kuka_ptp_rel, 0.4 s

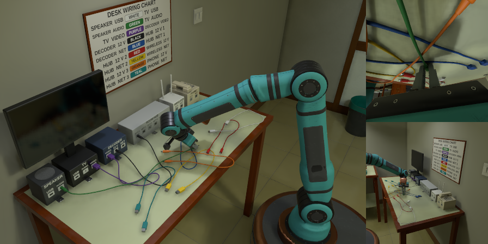R joints 16 10 111 -28 85 138, 564 -258 17, -50 -34 -80, 57 -82 0, 10. Base. Camera 723 928 915, -8 -84 -54, -100 9 0

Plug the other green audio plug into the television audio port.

PTP_REL {A1 -4.62, A2 -1.30, A3 -4.02, A4 -3.29, A5 1.93, A6 -7.29}
GRIP(0.0)
